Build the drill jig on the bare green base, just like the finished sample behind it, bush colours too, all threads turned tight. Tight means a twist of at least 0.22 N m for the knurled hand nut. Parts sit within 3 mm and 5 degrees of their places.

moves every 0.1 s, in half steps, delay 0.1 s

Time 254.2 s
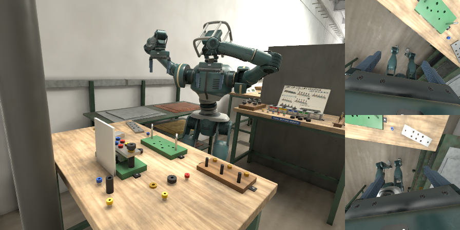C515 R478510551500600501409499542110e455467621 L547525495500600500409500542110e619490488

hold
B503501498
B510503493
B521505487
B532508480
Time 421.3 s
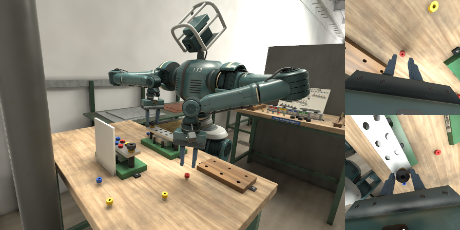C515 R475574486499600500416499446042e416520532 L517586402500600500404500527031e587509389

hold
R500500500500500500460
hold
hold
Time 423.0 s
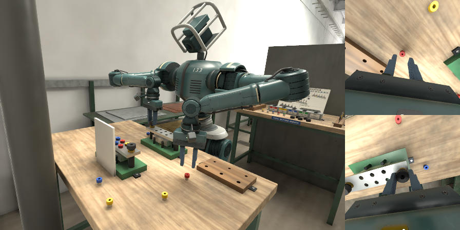C515 R475574486499600500442499582033e416522532 L517586402500600500404500527031e587509389

R500500500500614500500
R500500500500614500500e499504503
R500500500500614500500
R502500499500614500500
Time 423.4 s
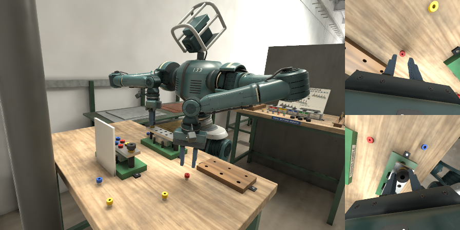C515 R475574486499600500521500598033e416523532 L517586402500600500404500527031e587509389

R502500499500614500500
R502500499500614500500
R502500499500614500500e500504500
R502500499500614500500
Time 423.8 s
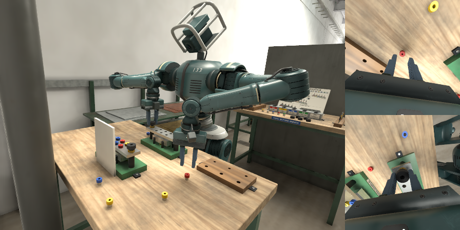C515 R475574486499600500586501551033e417525532 L517586402500600500404500527031e587509389

R502500499500614500500
R500500500500614500500
R500500500500614500500
R500500500500614500500
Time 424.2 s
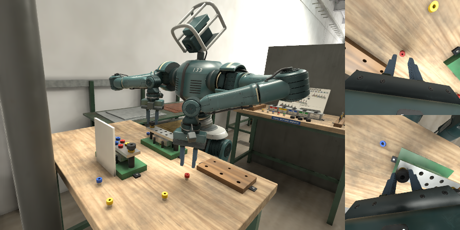C515 R475574486499600500596501472033e417527532 L517586402500600500404500527031e587509389

R500500500500614500500e502504499
R500500500500614500500
R500500500500614500500
R500500500500614500500
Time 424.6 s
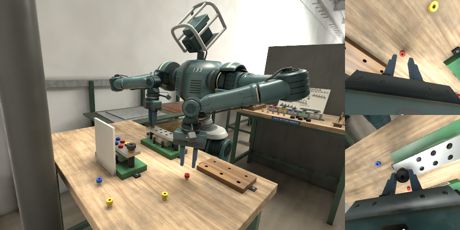C515 R475575486499600500545501411033e417529532 L517586402500600500404500527031e587509389

R500500500500612500500
R500500500500606500500
R500500500500568500500
R500500500500526500500
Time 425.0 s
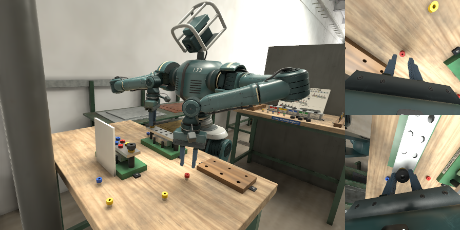C515 R475575486499600500470500405033e418532532 L517586402500600500404500527031e587509389

hold
hold
R500500500500500500510
R500500500500500500509
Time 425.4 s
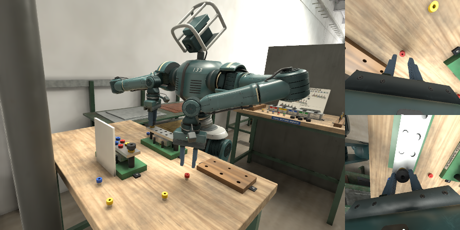C515 R475575486499600500466500406033e418532532 L517586402500600500404500527031e587509389

hold
hold
R500500500500494500500
R500500500500454500500e497488499
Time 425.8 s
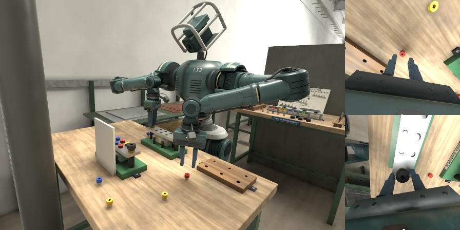C515 R475575486499600500466500406042e418532532 L517586402500600500404500527031e587509389

R501500502500412500500
R498500501500392500500
R500500500500388500500
R500500500500386500500
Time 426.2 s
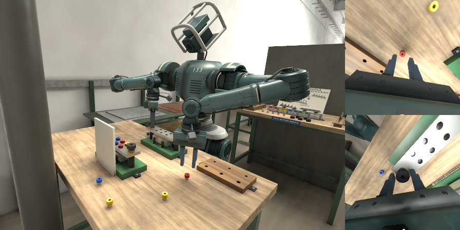C515 R475575486499600500526501404042e417530532 L517586402500600500404500527031e587509389

R500500500500386500500
R498500501500386500500
R498500501500386500500e498486501
R500500500500386500500
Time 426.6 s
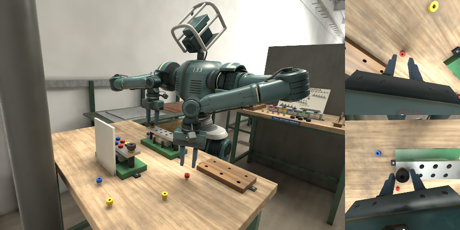C515 R475575486499600501589501454042e417528532 L517586402500600500404500527031e587509389

R500500500500386500500
R500500500500386500500
R500500500500386500500
R500500500499386498500
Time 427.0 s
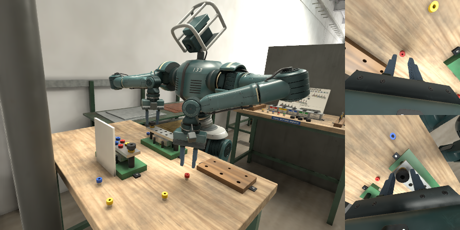C515 R475575486499600500594501534042e417526532 L517586402500600500404500527031e587509389

R500500500499386498500e500484500
R500500500500386500500
R499500498500386500500
R499500498500386500500
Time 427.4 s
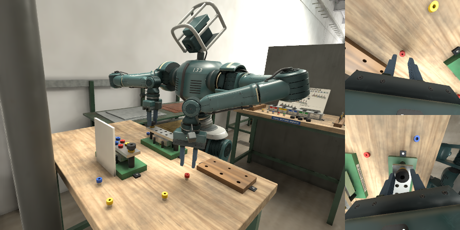C515 R475575486499600500539500592042e416523532 L517586402500600500404500527031e587509389

R500500500500386500500
R500500500500386500500
R502500499500386500500
R500500500500388500500
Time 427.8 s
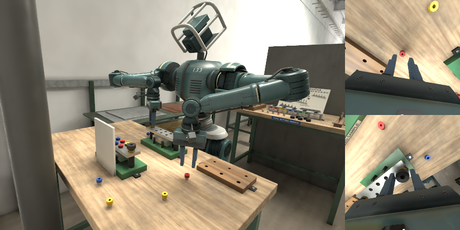C515 R475575486499600500459499591042e416522532 L517586402500600500404500527031e587509389

R500500500500388500500
R500500500500386500500e501490497
R500500500500386500500
R500500500500386500500
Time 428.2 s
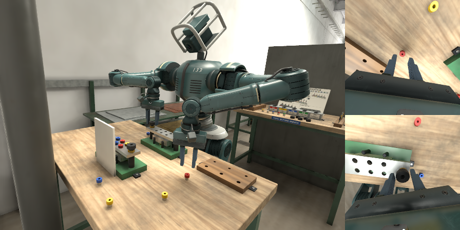C515 R475575486499600500405499532042e416521532 L517586402500600500404500527031e587509389

R500500500500386500500
R502500499500386500500
R502500499500394500500
R500500500500432500500
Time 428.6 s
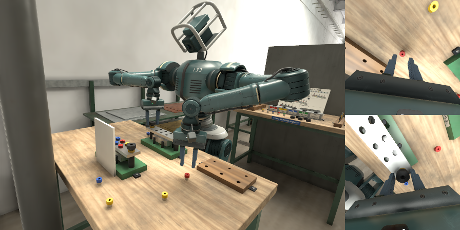C515 R475575486499600500412499453042e416520532 L517586402500600500404500527031e587509389

R498500501500474500500
hold
R500500500500500500460
hold
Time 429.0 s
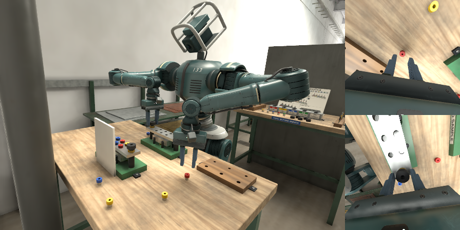C515 R475575486499600500423499436042e416520532 L517586402500600500404500527031e587509389

hold
hold
hold
hold
R500500500500546500500e501492497
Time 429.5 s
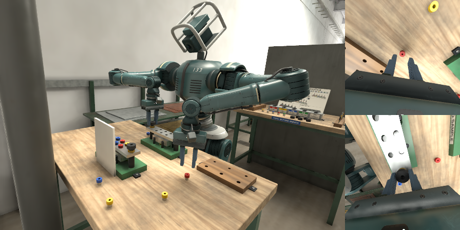C515 R475575486499600500423499436033e416520532 L517586402500600500404500527031e587509389

R500500500500592500500
R500500500500612500500
R500500500500614500500
R500500500500614500500
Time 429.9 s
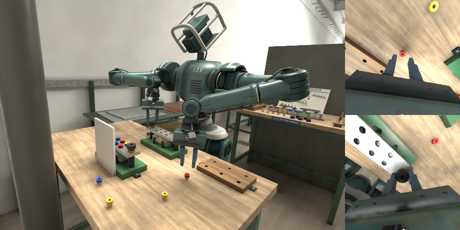C515 R475575486499600500400499492033e416519532 L517586402500600500404500527031e587509389

R500500500500614500500
R500500500500614500500
R500500500500614500500
R500500500500614500500e500502500
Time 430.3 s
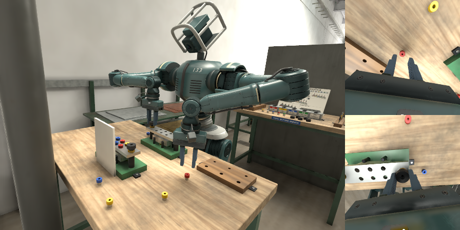C515 R475575486499600500427499568033e416522532 L517586402500600500404500527031e587509389

R500500500500614500500
R502500499500614500500
R502500499500614500500
R502500499500614500500
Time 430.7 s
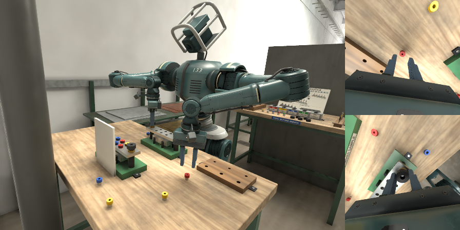C515 R475575486499600500500500600033e416523532 L517586402500600500404500527031e587509389

R502500499500614500500
R502500499500614500500e500504500
R502500499500614500500
R502500499500614500500
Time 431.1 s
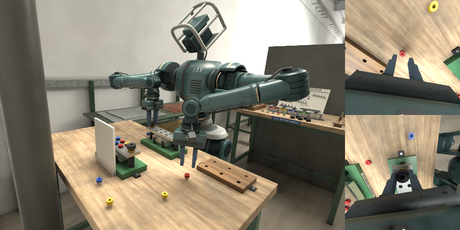C515 R475575486498600500573501568033e417525532 L517586402500600500404500527031e587509389

R502500499500614500500
R502500499500614500500
R502500499500614500500e500504500
R502500499500614500500
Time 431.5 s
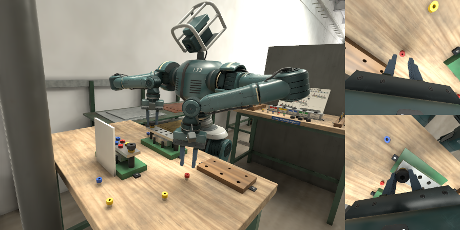C515 R475575486499600501600501493033e417527532 L517586402500600500404500527031e587509389

R502500499500614500500
R502500499500614500500
R500500500500614500500
R500500500500614500500
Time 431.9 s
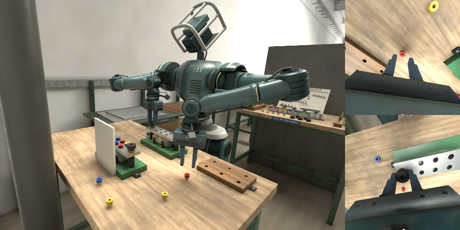C515 R475575486499600501562501422033e417529532 L517586402500600500404500527031e587509389

R500500500500614500500
R500500500500614500500e502504499
R500500500501606502500
R500500500501568502500
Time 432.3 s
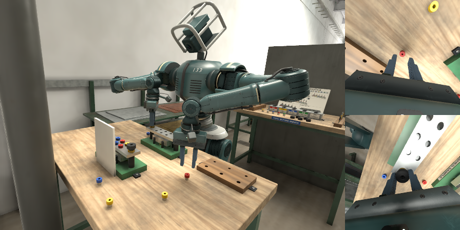C515 R475575486499600500486500401033e418531532 L517586402500600500404500527031e587509389

R500500500500528500500
hold
hold
R500500500500500500510
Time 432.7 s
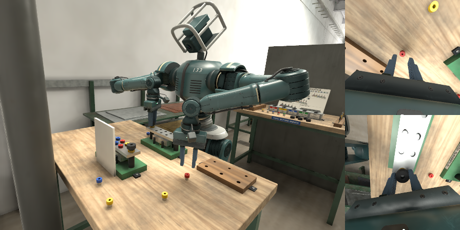C515 R475575486499600500465500406033e418531532 L517586402500600500404500527031e587509389

R500500500500500500509
hold
hold
R500500500500492500500
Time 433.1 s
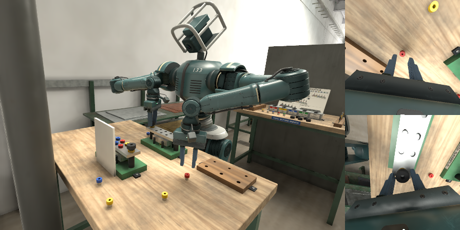C515 R475575486499600500465500406042e418531532 L517586402500600500404500527031e587509389

R500500500500454500500
R500500500500412500500
R500500500500390500500
R500500500500386500500
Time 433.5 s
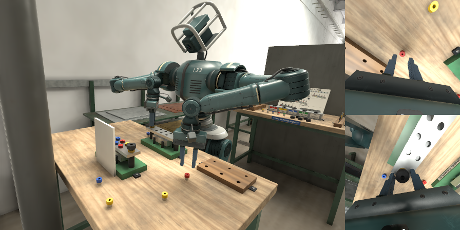C515 R475575486499600501506501400042e418531532 L517586402500600500404500527031e587509389

R500500500500386500500
R500500500500386500500
R500500500500386500500
R498498501499386498500e499484503
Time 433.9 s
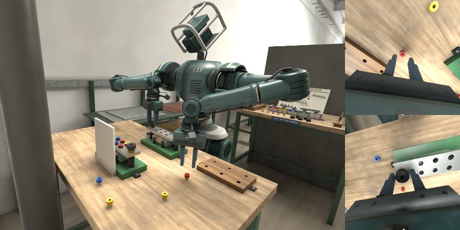C515 R475575486499600501578501437042e417529532 L517586402500600500404500527031e587509389

R498498501499386498500
R500500500500386500500
R500502500500386500500
R500500500500386500500
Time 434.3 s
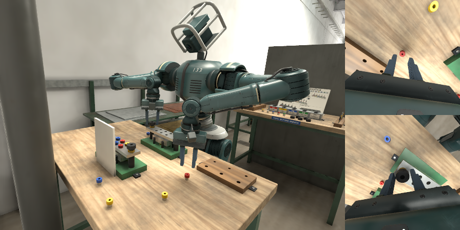C515 R475575486499600500599501514042e417527532 L517586402500600500404500527031e587509389

R500500500500386500500
R500500500500386500500
R500500500500386500500e496484501
R500500500500386500500
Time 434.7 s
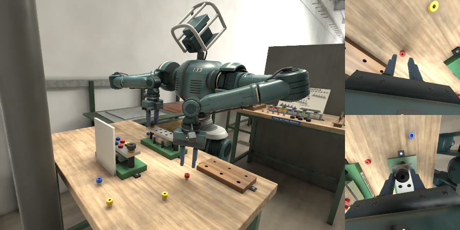C515 R475575486499600500557500582042e417525532 L517586402500600500404500527031e587509389

R500500500500386500500
R500500500500386500500
R499500498500386500500
R499500498502386499500
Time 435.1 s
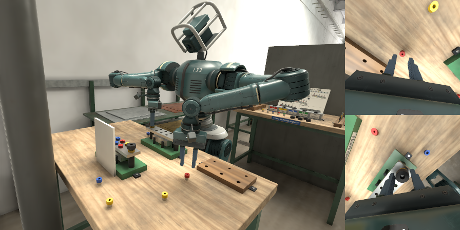C515 R475575486499600500478500598042e416523532 L517586402500600500404500527031e587509389

R502500499502386499500
R502500499500386500500
R500500500500386500500
R500500500500386500500e499486498
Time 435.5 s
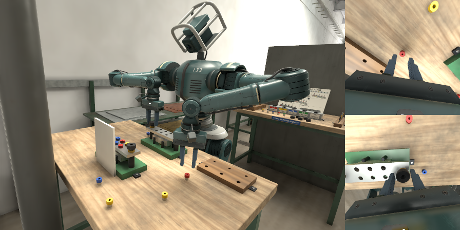C515 R475575486499600500414499550042e416522531 L517586402500600500404500527031e587509389

R500500500500386500500
R500498500500386500500
R501500502500386500500
R500500500500394500500
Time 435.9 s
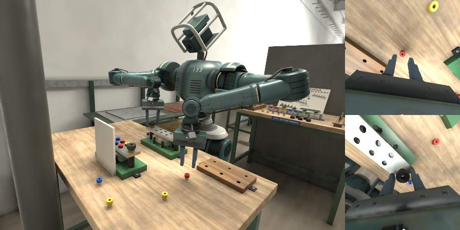C515 R475575486499600500404499471042e416519531 L517586402500600500404500527031e587509389

R500500500500432500500
R500500500500474500500
hold
R500500500500500500460
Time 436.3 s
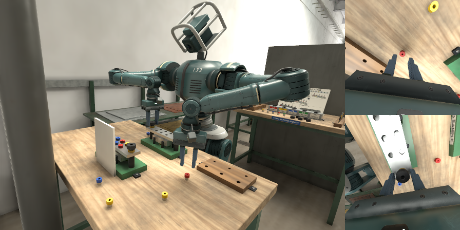C515 R475575486499600500424499435042e416519531 L517586402500600500404500527031e587509389

hold
hold
hold
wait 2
R500500500500546500500
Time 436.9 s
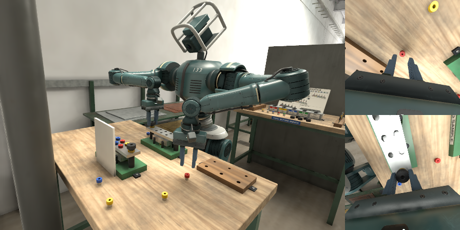C515 R475575486499600500424499435032e416519531 L517586402500600500404500527031e587509389

R500500500500592500500
R500500500500614500500e500502500
R500500500500614500500
R500500500500614500500
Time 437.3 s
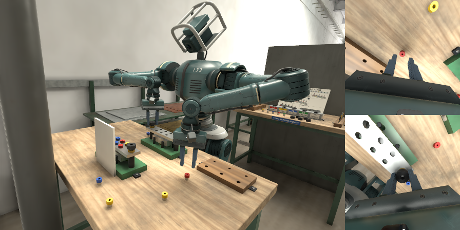C515 R475575486499600500402499482032e416520531 L517586402500600500404500527031e587509389

R500500500500614500500
R500500500500614500500
R500500500500614500500
R502500499500614500500e498500501
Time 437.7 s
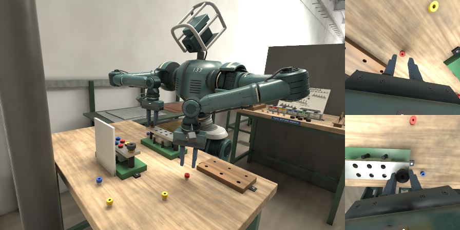C515 R475575486499600500420499560032e416522532 L517586402500600500404500527031e587509389

R502500499500614500500
R502500499500614500500
R502500499500614500500
R502500499500614500500
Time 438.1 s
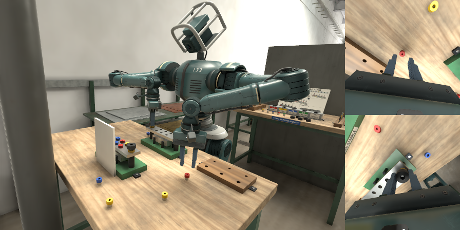C515 R475575486499600500489499599032e416523532 L517586402500600500404500527031e587509389

R502500499500614500500
R502500499500614500500
R502500499500614500500
R502500499500614500500e500504500
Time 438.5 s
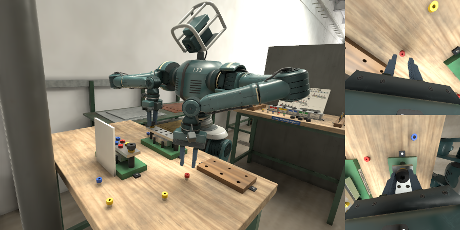C515 R475575486499600500566500575032e416525532 L517586402500600500404500527031e587509389

R502500499500614500500
R502500499500614500500
R502500499500614500500
R501500497500614500500
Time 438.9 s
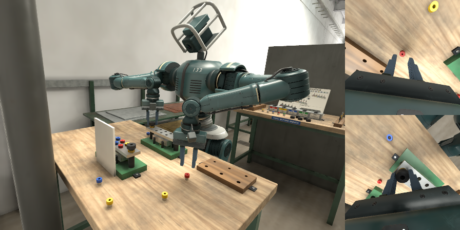C515 R475575486499600500600501503032e417527533 L517586402500600500404500527031e587509389

R501500497500614500500
R501500497500614500500e503508497
R499500498500614500500
R499500498500614500500
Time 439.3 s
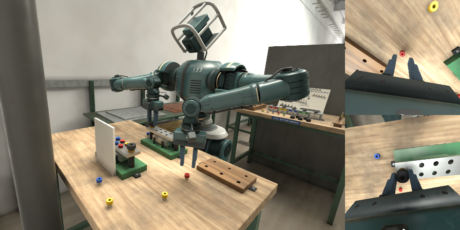C515 R475575486499600500570501429032e417529532 L517586402500600500404500527031e587509389

R500500500500614500500
R500500500500614500500e502506499
R500500500500606500500
R500500500500568500500
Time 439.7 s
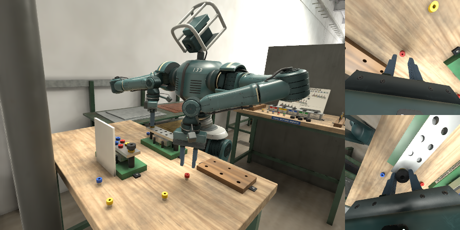C515 R475575486499600500496500400032e418531532 L517586402500600500404500527031e587509389

R500500500500528500500
hold
hold
R500500500500500500510
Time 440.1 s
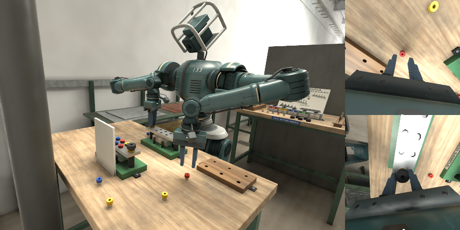C515 R475575486499600500465500406032e418532532 L517586402500600500404500527031e587509389

R500500500500500500509
hold
hold
R500500500500492500500
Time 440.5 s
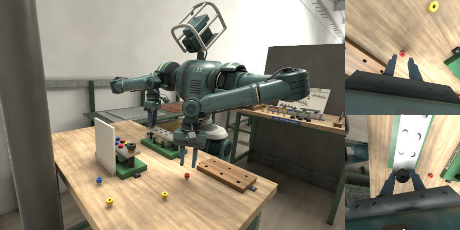C515 R475575486499600500465500406041e418532532 L517586402500600500404500527031e587509389

R500500500500454500500
R500500500500412500500
R500500500500390500500
R500500500500386500500
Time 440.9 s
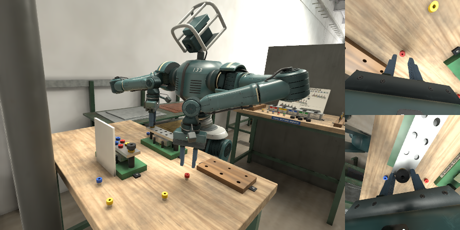C515 R475575486499600500497500400041e418531532 L517586402500600500404500527031e587509389

R500500500500386500500
R498500501500386500500
R498500501500386500500e496482501
R500500500500386500500
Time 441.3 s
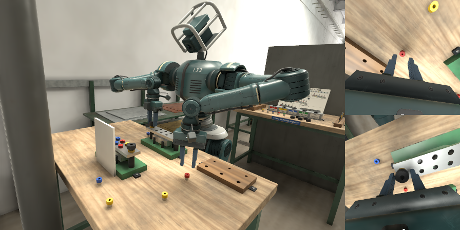C515 R475575486499600500571501430041e417530532 L517586402500600500404500527031e587509389

R500498500500386500500
R500500500500386500500
R500500500500386500500
R500500500500386500500
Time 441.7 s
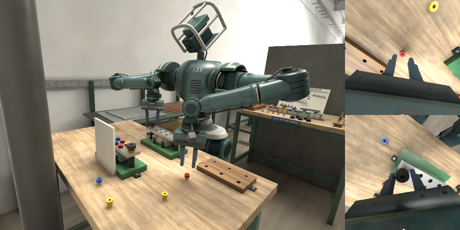C515 R475575486499600500600501504041e417527532 L517586402500600500404500527031e587509389

R500500500500386500500
R500500500500386500500
R500500500500386500500e496486501
R499500498500388500500
